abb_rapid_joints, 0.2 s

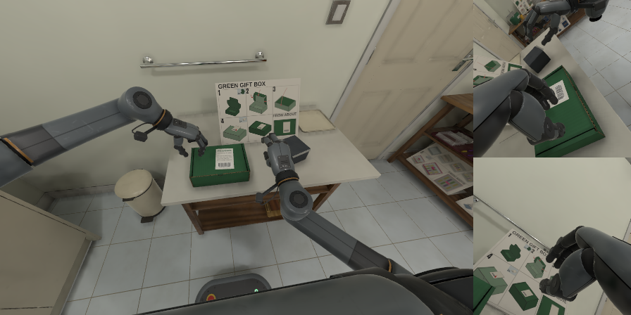R joints -12 44 -30 128 -70 -41 97, 512 -172 185, 87 1 -50, 50 0 87, 30, tips 17 24 124, 26 70 124, 6 70 125, -13 40 67. L joints 68 65 -68 90 -61 60 123, 539 89 170, 0 0 -100, -8 100 0, 33, tips 17 -22 123, 26 -71 124, 6 -72 125, -13 -40 66. Torso joints 585. Base. Head -8 48. Camera 129 -12 579, 66 -9 -74, -14 -99 0
T_ROB_R: MoveAbsJ [-12.2,44.1,-30.0,127.6,-70.3,-41.5,97.5], vmax, fine, tool0;
T_ROB_R: g_MoveTo 29.6;
T_ROB_R: Set_thumb [17.0,23.8,123.6];
T_ROB_R: Set_index [25.6,69.8,124.4];
T_ROB_R: Set_middle [5.6,70.0,124.7];
T_ROB_R: Set_ring [-13.1,40.5,67.0];
T_ROB_L: MoveAbsJ [68.1,64.7,-68.4,89.6,-61.3,60.5,123.5], vmax, fine, tool0;
T_ROB_L: g_MoveTo 33.3;
T_ROB_L: Set_thumb [17.1,-21.8,123.4];
T_ROB_L: Set_index [25.8,-71.3,124.2];
T_ROB_L: Set_middle [5.6,-71.9,124.5];
T_ROB_L: Set_ring [-13.1,-39.9,66.3];
Set_torso [585.5];
Set_base [0.0,0.0,0.0];
Set_head [-8.0,47.9];

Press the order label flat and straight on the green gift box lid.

T_ROB_R: MoveAbsJ [-12.2,44.1,-30.0,127.5,-70.3,-41.5,97.5], vmax, fine, tool0;
T_ROB_R: g_MoveTo 29.7;
T_ROB_R: Set_thumb [17.1,24.1,123.6];
T_ROB_R: Set_index [25.9,69.3,124.4];
T_ROB_R: Set_middle [5.6,69.6,124.7];
T_ROB_R: Set_ring [-13.1,40.5,67.1];
T_ROB_L: MoveAbsJ [68.1,64.5,-68.5,89.5,-61.4,60.5,123.6], vmax, fine, tool0;
T_ROB_L: g_MoveTo 33.5;
T_ROB_L: Set_thumb [17.2,-22.1,123.4];
T_ROB_L: Set_index [25.6,-71.5,124.2];
T_ROB_L: Set_middle [5.6,-71.7,124.6];
T_ROB_L: Set_ring [-13.2,-39.8,66.4];
